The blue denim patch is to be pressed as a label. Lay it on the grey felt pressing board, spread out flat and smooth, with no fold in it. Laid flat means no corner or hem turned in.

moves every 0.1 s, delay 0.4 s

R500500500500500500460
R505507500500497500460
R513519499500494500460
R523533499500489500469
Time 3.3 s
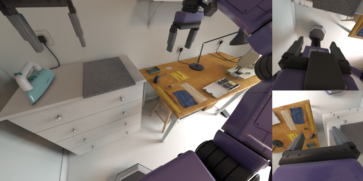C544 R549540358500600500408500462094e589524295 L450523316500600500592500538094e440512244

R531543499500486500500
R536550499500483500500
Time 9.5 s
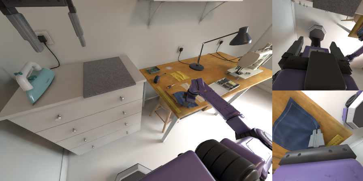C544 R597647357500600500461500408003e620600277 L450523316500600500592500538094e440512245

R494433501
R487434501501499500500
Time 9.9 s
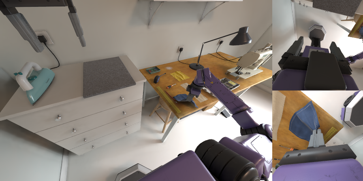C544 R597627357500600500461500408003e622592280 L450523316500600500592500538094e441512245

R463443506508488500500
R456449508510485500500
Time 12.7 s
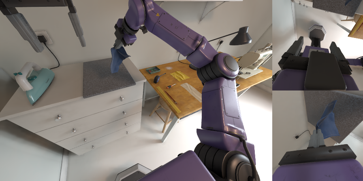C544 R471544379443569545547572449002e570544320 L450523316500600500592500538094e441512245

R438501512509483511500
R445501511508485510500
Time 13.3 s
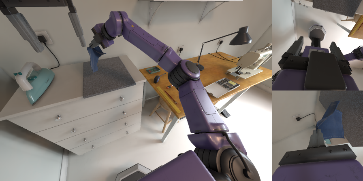C544 R436544384419549530545587478002e544552325 L450523316500600500592500538094e441512245

hold
hold
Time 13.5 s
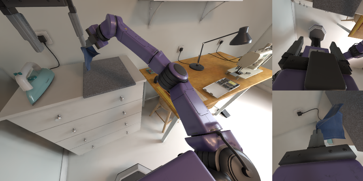C544 R427544386414544525542590486002e534554322 L450523316500600500592500538094e441512245

hold
hold
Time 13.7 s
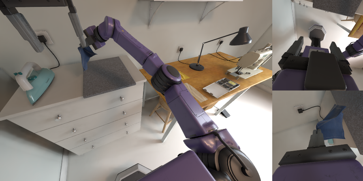C544 R424545387412541523540591489002e529554321 L450523316500600500592500538094e441512245

hold
hold
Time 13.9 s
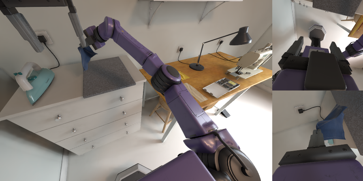C544 R424545387412541524540591489002e529555321 L450523316500600500592500538094e440512245

hold
R509512498499500495500
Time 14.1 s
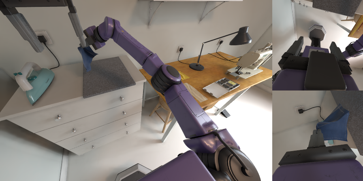C544 R424545387412541524540591489002e529555321 L450523316500600500592500538094e441512245

R520523495498500490500
R530531492496500486500
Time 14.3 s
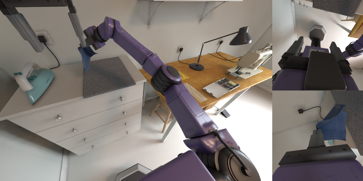C544 R424545387412541524540591489002e529555321 L450523316500600500592500538094e441512245

R536530490495499483500
R538525489494499481500
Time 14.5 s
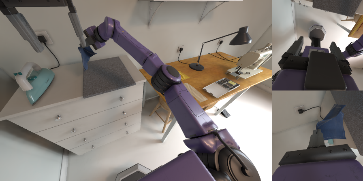C544 R424545387412541524540591489002e529555321 L450523316500600500592500538094e440512245

R538520489494499479500
R538516489494500479500
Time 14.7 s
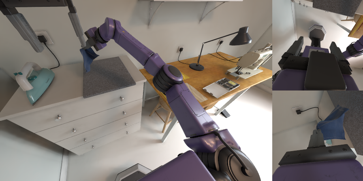C544 R427548386414546524544589488002e533555323 L450523316500600500592500538094e441512245

R538515489495500479500
R539517489495500479500
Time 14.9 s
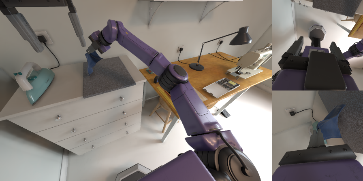C544 R432554385419554522552584486002e538555324 L450523316500600500592500538094e440512245

R537521490494500478500
R535525490494500478500
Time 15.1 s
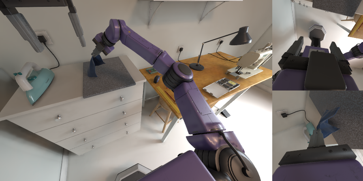C544 R439558383426564520562577483002e542553325 L450523316500600500592500538094e440512245

R533529491494500478500
R532531491494499479500
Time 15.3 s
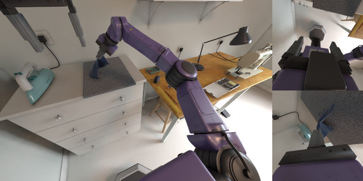C544 R446561381434573518571568481002e545551324 L450523316500600500592500538094e441512245

R532532491494499479500
R531530491494500479500
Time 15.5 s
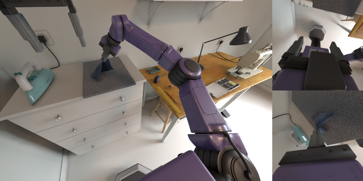C544 R453564379444581515579558479002e546549324 L450523316500600500592500538094e440512245

R529527491495500480500
R525523492496500483500
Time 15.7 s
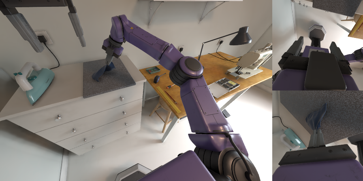C544 R459569378455589512585547477002e547547323 L450523316500600500592500538094e441512245

R522519494496500486500
R522516494497500488500
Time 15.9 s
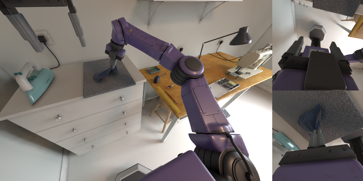C544 R464575376466594509591535476002e547547323 L450523316500600500592500538094e441512245

R521514494497500489500
R518514495498500491500
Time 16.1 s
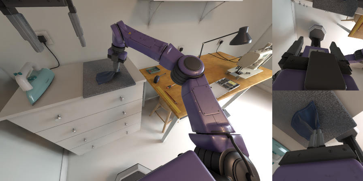C544 R470580375478597505594522474002e547546323 L450523316500600500592500538094e440512245

R513514496498500493500
R507515498
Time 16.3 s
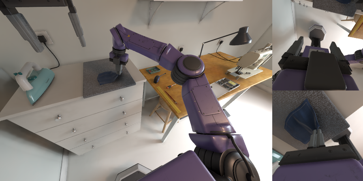C544 R474584374487599503596513474002e547546322 L450523316500600500592500538094e441512245

R503515499
R500515500
